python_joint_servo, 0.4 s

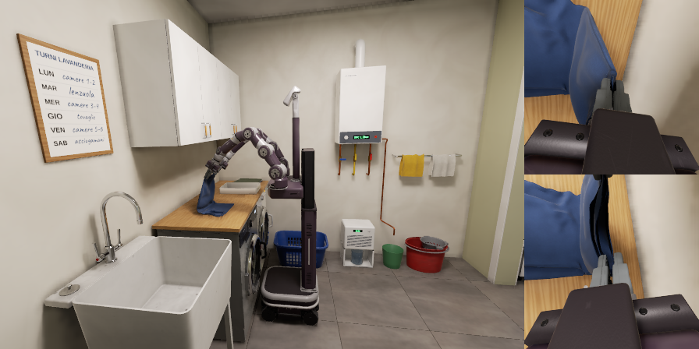R joints -4 28 7 94 66 33 -149, 594 -43 1141, 48 53 -70, 83 -1 56, 9. L joints -14 30 0 95 -28 25 127, 607 102 1137, 56 7 -83, 83 -1 56, 6. Torso joints 768. Base. Camera -83 1735 1484, 16 -97 -19, -99 -15 -3
right.servo_j([-0.065, 0.490, 0.120, 1.642, 1.158, 0.577, -2.593])
right.gripper.move(0.009)
left.servo_j([-0.239, 0.523, 0.004, 1.651, -0.491, 0.439, 2.217])
left.gripper.move(0.006)
torso.move(0.768)
base.move(0.000, 0.000, 0.000)

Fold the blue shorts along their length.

right.servo_j([-0.071, 0.456, 0.187, 1.721, 1.221, 0.562, -2.668])
right.gripper.move(0.005)
left.servo_j([-0.245, 0.495, 0.050, 1.736, -0.493, 0.409, 2.239])
left.gripper.move(0.007)
